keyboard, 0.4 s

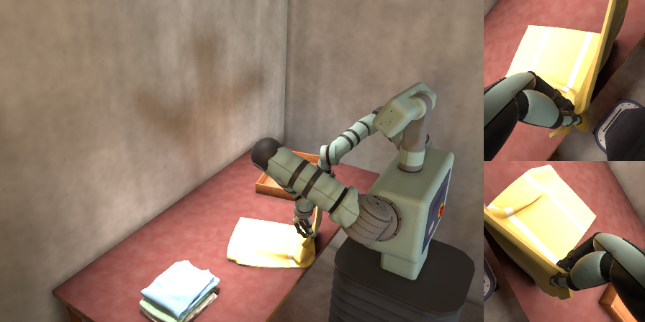R 275 984 1386, 32 93 -17, -91 35 22, 0, tips 13 32 106, 19 41 105, 4 42 106. L 215 986 1190, 42 88 -21, 58 -44 -68, 0, tips 16 -29 106, 19 -43 106, 4 -36 102. Base. Camera 1151, -1 50 87, 100 2 0

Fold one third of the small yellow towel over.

R> a27 f13 w8 k1 l4 L> a27 f13 w8 k1 q4 l1
